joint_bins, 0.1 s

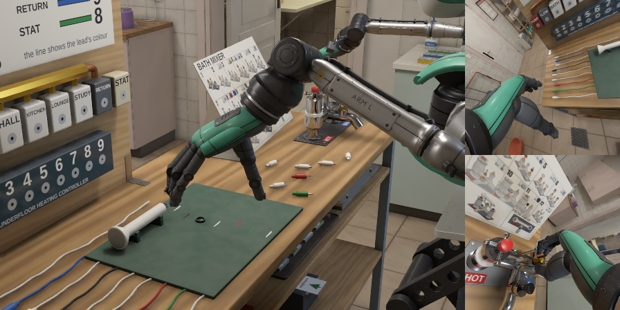R joints 105 80 -101 84 63 -53 25, 553 -574 161, 2 -25 -97, 96 -26 9, 23, tips 14 28 124, 24 65 125, 6 68 125, -9 41 56, -22 41 51. L joints 101 122 -70 130 82 -81 37, 312 494 273, 1 0 -100, -88 -47 -1, 96, tips 15 12 123, 21 -106 124, 4 -106 125, -13 -107 122, -28 -104 102. Torso joints 276. Base. Camera -101 1195 648, 45 -81 -36, -87 -48 0

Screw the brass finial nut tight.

125 130 131 120 162 136 76 68 128 128 128 128 128 128 128 128 128 128 128 128 128 128 128 128 128 128 128 128 128 128 255 128 128 128 128 128 128 128 128 128 128 128 128 128 128 128 128 128 128 128
